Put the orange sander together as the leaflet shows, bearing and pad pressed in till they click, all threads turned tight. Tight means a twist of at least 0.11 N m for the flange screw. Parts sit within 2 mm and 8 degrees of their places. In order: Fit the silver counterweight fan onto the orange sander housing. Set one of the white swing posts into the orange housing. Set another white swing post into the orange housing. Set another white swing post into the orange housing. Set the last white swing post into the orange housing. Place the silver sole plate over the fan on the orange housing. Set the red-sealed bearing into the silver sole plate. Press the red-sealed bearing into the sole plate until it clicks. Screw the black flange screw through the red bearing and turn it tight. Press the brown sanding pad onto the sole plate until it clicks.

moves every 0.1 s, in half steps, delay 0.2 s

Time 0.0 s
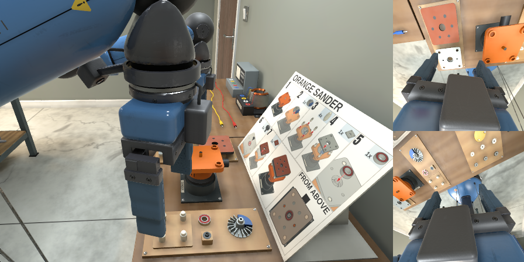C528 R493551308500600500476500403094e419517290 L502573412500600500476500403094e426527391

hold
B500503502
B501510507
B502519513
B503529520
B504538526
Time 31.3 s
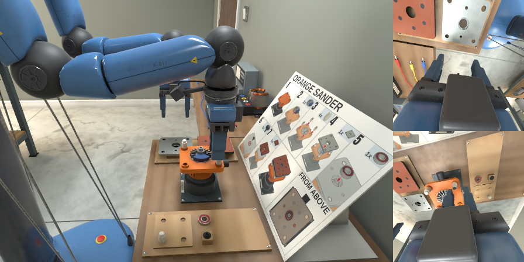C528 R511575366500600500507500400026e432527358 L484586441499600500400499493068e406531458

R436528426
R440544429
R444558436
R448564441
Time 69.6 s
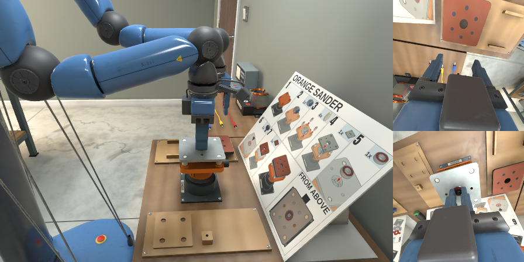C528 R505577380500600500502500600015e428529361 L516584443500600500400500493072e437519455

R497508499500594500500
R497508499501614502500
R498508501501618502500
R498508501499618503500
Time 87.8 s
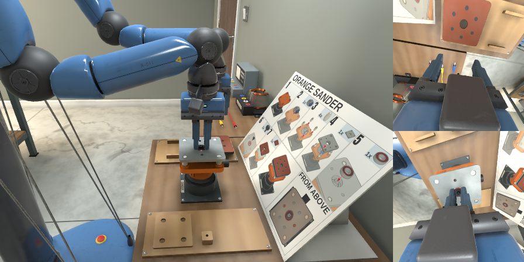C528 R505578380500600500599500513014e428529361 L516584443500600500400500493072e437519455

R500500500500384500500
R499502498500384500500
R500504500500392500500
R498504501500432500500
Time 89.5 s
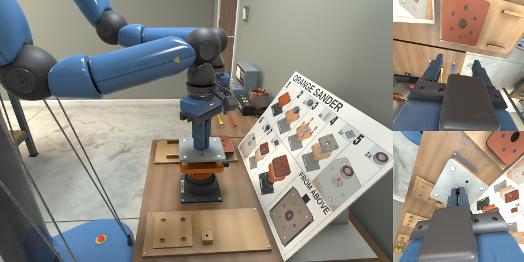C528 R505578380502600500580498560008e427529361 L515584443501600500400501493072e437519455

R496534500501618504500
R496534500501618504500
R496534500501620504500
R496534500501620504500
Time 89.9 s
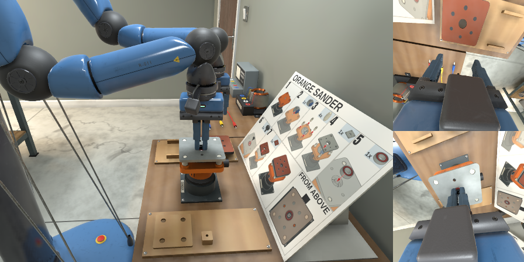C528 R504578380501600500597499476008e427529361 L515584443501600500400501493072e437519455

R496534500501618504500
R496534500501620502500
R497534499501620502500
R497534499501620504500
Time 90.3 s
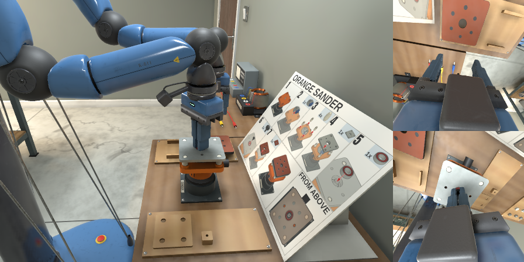C528 R504578380501600500553499415008e427529361 L515584443501600500400501493072e437519455

R496534500501620504500
R496534500501622504500
R496534500501622502500
R497534497501622502500
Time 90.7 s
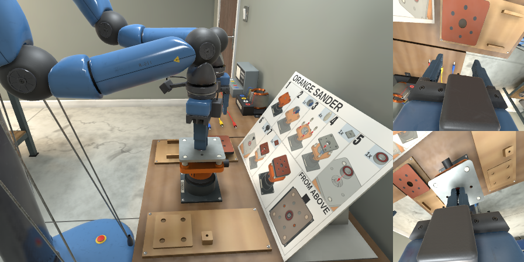C528 R504578380501600500468500405008e427529361 L515584443501600500400501493072e437519455

R495534498501620502500
R495534498501620502500
R496534500501620504500
R496534500501622504500
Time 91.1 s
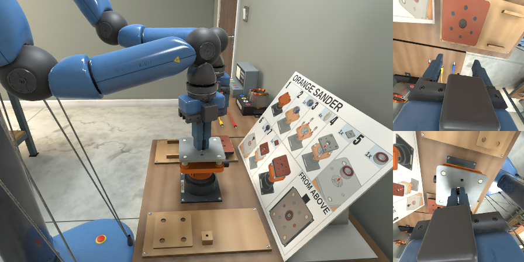C528 R505578380501600500403501476008e427529361 L515584443501600500400501493072e437519455

R496534500501622502500
R496534500501620502500
R496534500501612502500
R496534500499572503500
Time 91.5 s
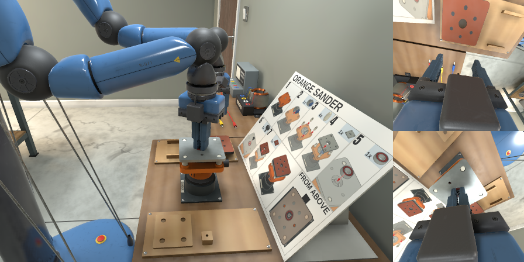C528 R504578380501600500420501560008e427529361 L515584443501600500400501493072e437519455

R497532499500528504500
R500520500501508504500
R502508499
R503506501
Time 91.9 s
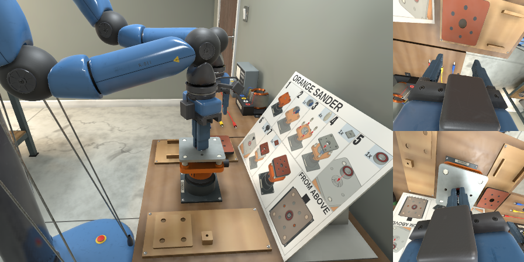C528 R504578380501600500451501587008e427529361 L515584443501600500400501493072e437519455

hold
hold
R500500500500500500500
hold
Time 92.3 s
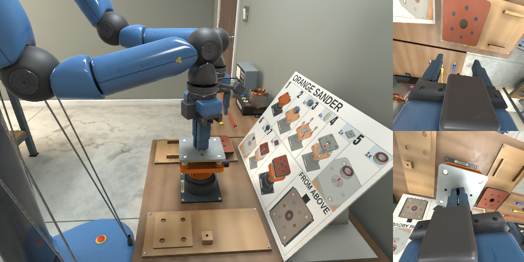C528 R504578380500600500451500587008e428529361 L516584443500600500400500493072e437519455

hold
hold
R498498501
hold
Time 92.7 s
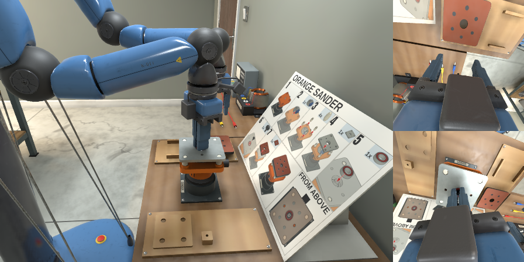C528 R504578380499600500451500587008e427529361 L516584443500600500400500493072e437519455

hold
hold
R500498500500500500540 L498500501500500500496
R500498500500500500540
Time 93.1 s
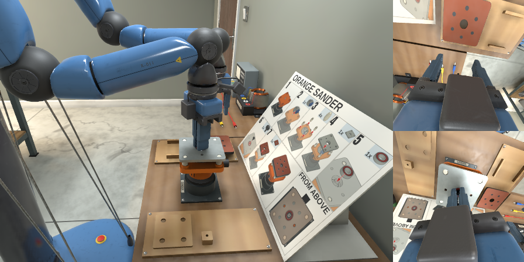C528 R504578380500600500451500587008e427529361 L516584443500600500400500493072e437519455

R500498500500500500540 L500500500
R497500499500500500540
R499502498500500500540
R500502500
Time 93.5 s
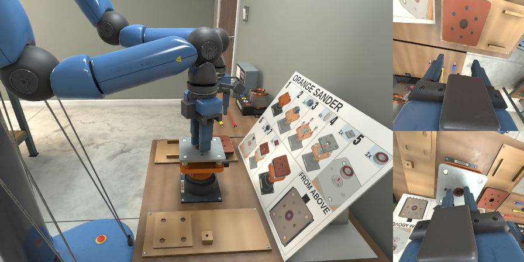C528 R504578380500600500451500587035e427529361 L516584443500600500400500493068e437519455

hold
hold
hold
R501494502500478500500 L500516500
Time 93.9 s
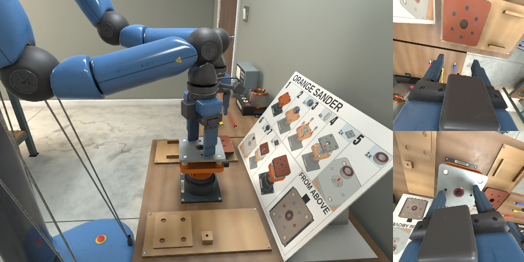C528 R504578380500600500451500587068e427529361 L516584443500600500400500493068e437519455

R505486507500440500500 L500542500
R510482513500412500500 L500554500
R512484519500402500500 L500554500
R513488523500398500500 L500538500
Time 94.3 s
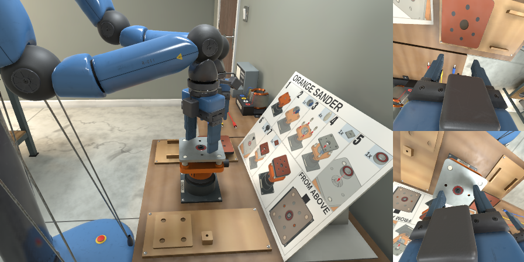C528 R505576381500600500428500569068e428529362 L516590443500600500400500493068e438518455

R512492525500398500500 L498516501
R512494525500398500500
R512496525500398500500
R512500525500398500500
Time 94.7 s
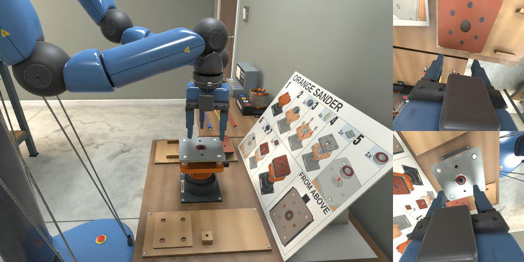C528 R508574386500600500400500499068e432527364 L516597443500600500400500493068e440517455

R512500525502396499500
R512500525501396502500
R513500527500398500500
R515498526500398500500
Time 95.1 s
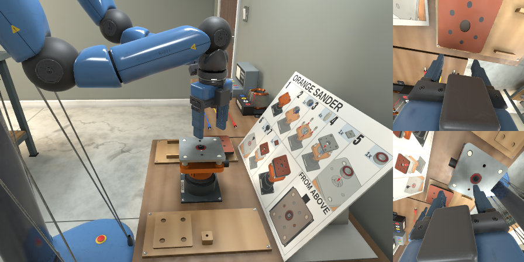C528 R511574393500600500437500422068e436525367 L516597443500600500400500493068e439517455

R512500525500398500500
R512500525500398500500
R512502525500398500500
R513506523500398500500
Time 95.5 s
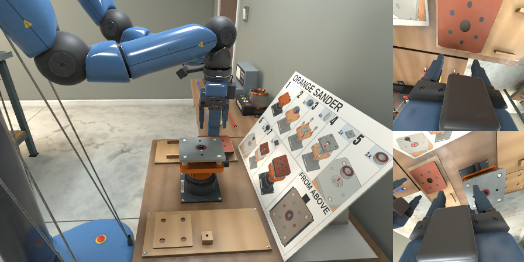C528 R514574398500600500510500400068e440523370 L516597443500600500400500493068e439517455

R511512522500398500500
R510516520500398500500
R509520516500396500500
R505524513500398500500
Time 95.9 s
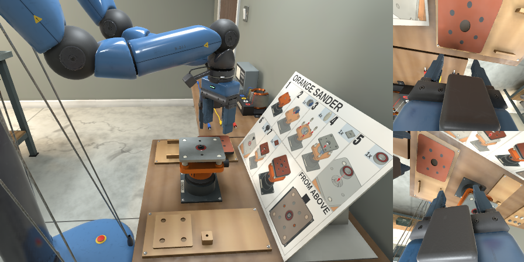C528 R517576403500600499577500436068e443521372 L516597443500600500400500493068e439517455

R504528511500400500500
R506544510502424499500
R506566510502462499500
R503570507500486500500
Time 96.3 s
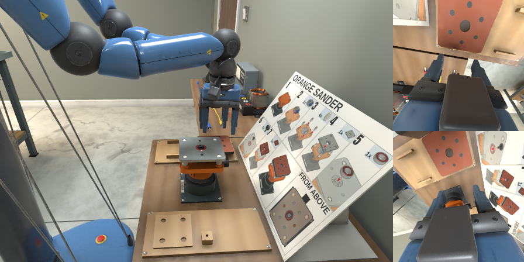C528 R518584406500600500600500500068e445519374 L516597443500600500400500493068e439517455

R501560504
R501540502
R498516501
hold
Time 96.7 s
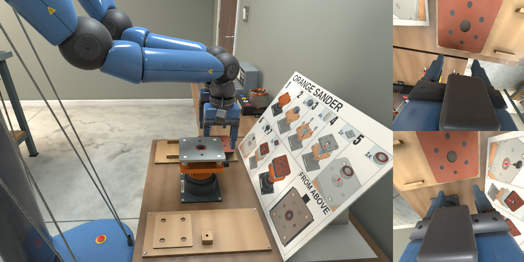C528 R519596407500600500600501507068e448518375 L516597443500600500400500493068e439517455

hold
R500502500 L499502498
R500514500 L499516498
R500528500 L500530500
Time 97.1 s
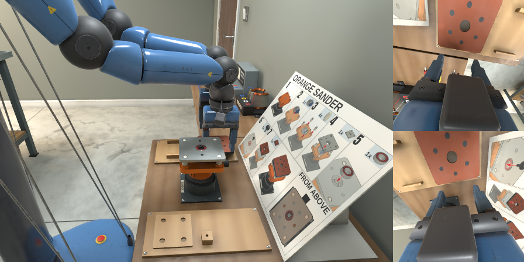C528 R518597407500600500600500507068e448517376 L516597443500600500400500493068e440517455

R500532500 L500534500
R500530500 L500530500
R500518504 L500518494
R498504512 L500504489
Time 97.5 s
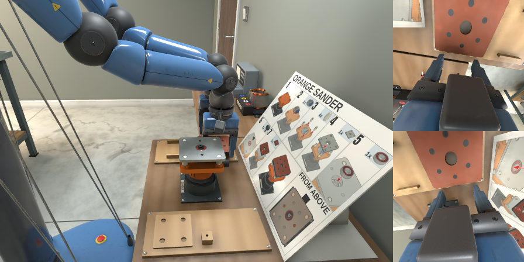C528 R518603407500600500600500507068e450516376 L516603443500600500400500493068e442516454

R497498514 L499498487
R496498512 L499498487
R498498512 L501498487
R501494513 L501494487
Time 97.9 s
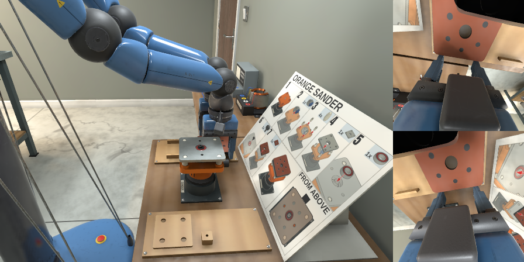C528 R518605409500600499600500507068e452514378 L516604442500600501400500493068e443515453

R500476511 L503476486
R499450509 L502452482
R496430500 L499430475
R493416492 L493416466
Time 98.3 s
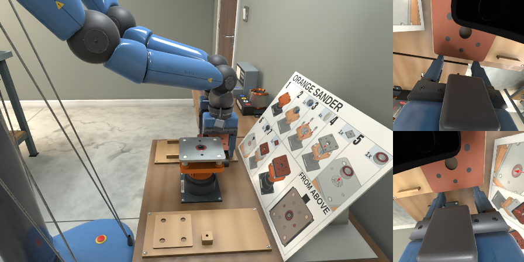C528 R518601408500600498600500507068e451515378 L516601442500600502400500493068e442515453

R490412487 L493412460
R491414482 L491416456
R488426470 L491424445
R485438457 L488436432
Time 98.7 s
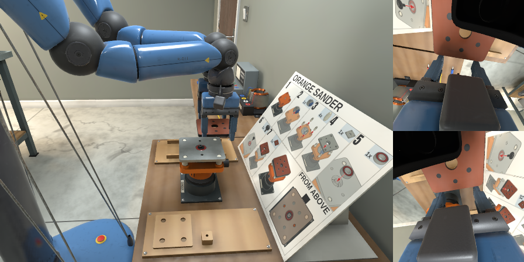C528 R517582403500600498600500507068e443521373 L514582436500600502400500493068e436519452

R479460442 L482458417
R474480431 L477478406
R473492427 L475490400
R472496425 L475494400
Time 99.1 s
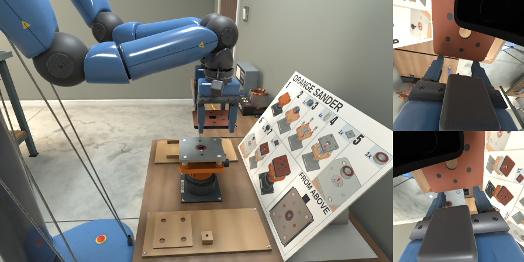C528 R514573391501600498600500507068e439524368 L511573424500600502400500493068e435519448

R473498427 L477496399
R476502430 L479500403
R480510444 L483506419
R483514464 L488510438
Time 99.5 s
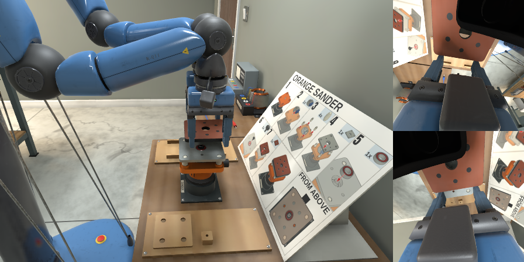C528 R508573372501600498600499507068e431528361 L506573406499600503400500493068e435518441

R490510487 L493506462
L497500477
hold
hold
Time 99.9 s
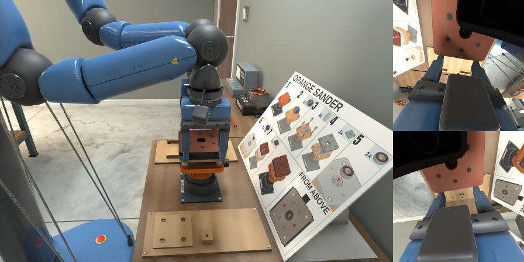C528 R506575364501600498600499507068e427529357 L503575397499600503400499493068e435516436

R498500512504502500500 L502496484
R497502510 L502498484
R497506510 L502504484
R498510512 L502508484
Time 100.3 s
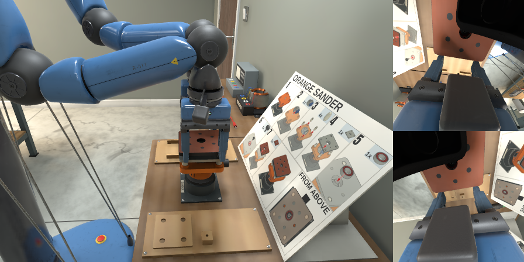C528 R506576364501600498600499506068e427529357 L503576397499600502400500493068e435516436

R498510512 L501508487
R498510512 L501508487
hold
R498504512
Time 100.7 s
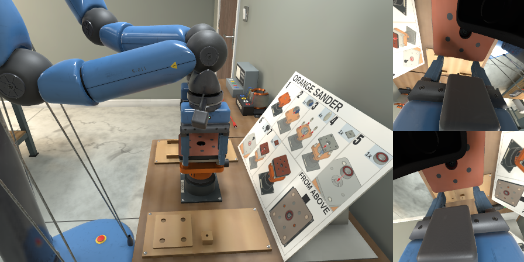C528 R506578364501600498600499506068e426529357 L503578397499600502400500493068e435516436

hold
hold
R500504515 L503500481495500498500
R499504520 L504500477
R497506520 L501502476
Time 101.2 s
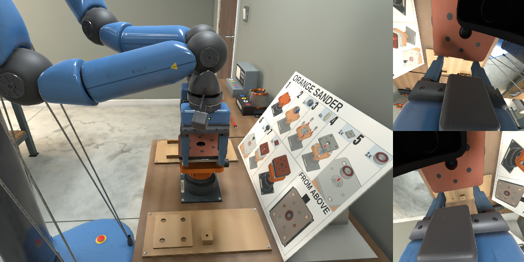C528 R506578364500600498600500506068e426529357 L503578397499600502400499493068e435516436

R497510520 L501506476
R497514520 L502510478
R497516520 L500512478
R496520521 L500516478
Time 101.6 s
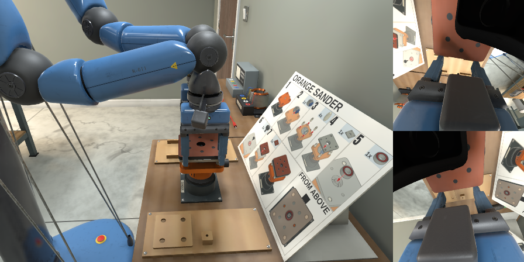C528 R506578364501600497600500506068e427529357 L503578397499600503400499494068e435516435

R496522521 L500518478
hold
hold
hold
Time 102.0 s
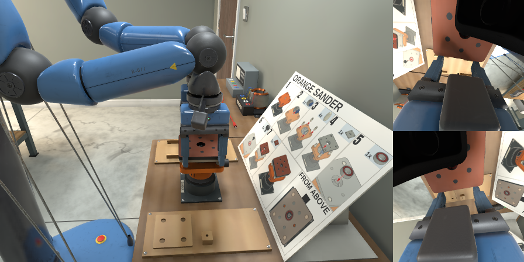C528 R506578364501600497600499506068e426529357 L503579397500600503400500494068e435516436

R499508513508500503508 L500502485496500500508
R500498504 L501494493
R501492493 L501488504
R500484485 L499482513
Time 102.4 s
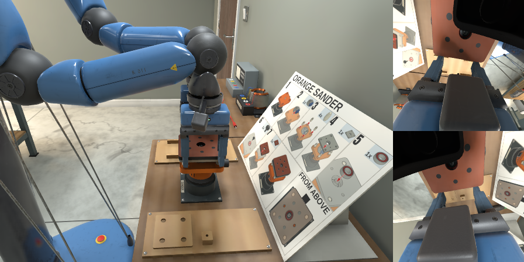C528 R506579364500600498600500506068e427529357 L503579397500600502400500494068e435516436

R498466479 L496468521
R498450479 L496452521
R502450471 L497450529
R503458458 L497458542
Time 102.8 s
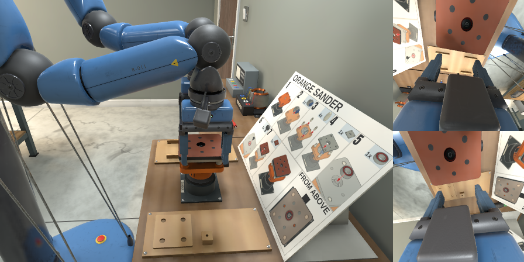C528 R506573360500600500600500506076e427529356 L503573400500600500400500494076e433518438

R504470440 L498470559
R506482429 L496482571
R503492438 L495492562
R501496454 L494496545
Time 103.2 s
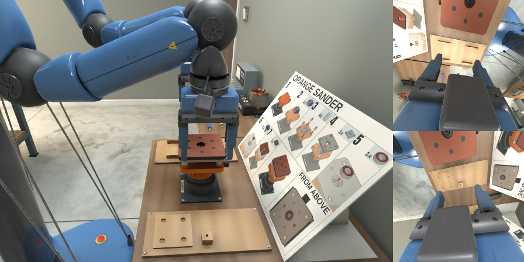C528 R507565350500600501600500506076e429528354 L503565411500600500400500494076e431520442

R499498477 L497498525
hold
R500500500
hold
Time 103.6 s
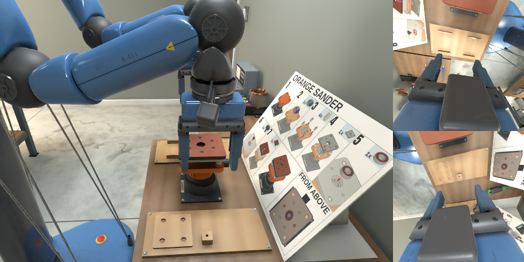C528 R507564341500600501600500506076e431528351 L502564419500600500400500494076e429522447

R500500500
hold
hold
hold
hold
